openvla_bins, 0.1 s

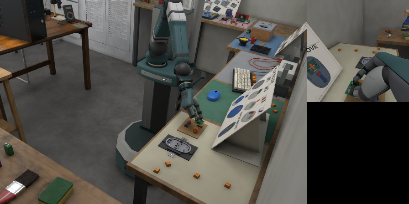R 200 71 1142, 54 83 14, -48 44 -76, 7, tips 15 31 125, 16 60 126, 7 45 63. Base. Camera 720, 8 -84 -54

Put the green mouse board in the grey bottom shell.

128 128 128 128 128 128 0 128 128 128 128 128 128 128 128 128 147 128 128
